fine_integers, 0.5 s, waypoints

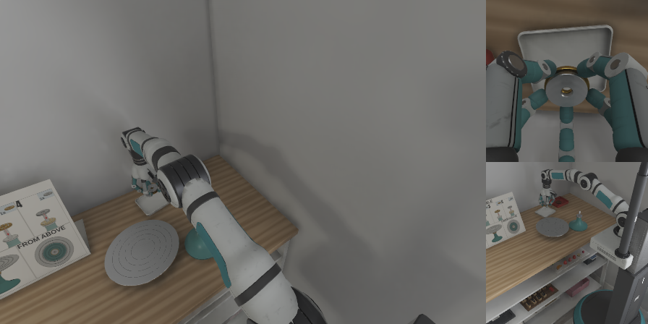R 793 45 88, 1 0 -100, 75 66 1, 48, tips 0 -33 146, 31 -10 145, 19 25 146, -19 25 146, -30 -10 145. Base. Camera 14 137 799, 62 -46 -64, -59 -81 0
79298,4462,8833,12998,28564,94,4809,0,-3287,14606,3051,-1021,14540,1904,2528,14584,-1911,2519,14581,-3000,-995,14543,0,0,0

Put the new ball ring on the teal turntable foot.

69476,1899,12989,13012,28586,72,3314,0,-2407,14272,1978,-682,14112,1133,1584,14125,-1138,1585,14123,-1952,-631,14122,1,-4,-1
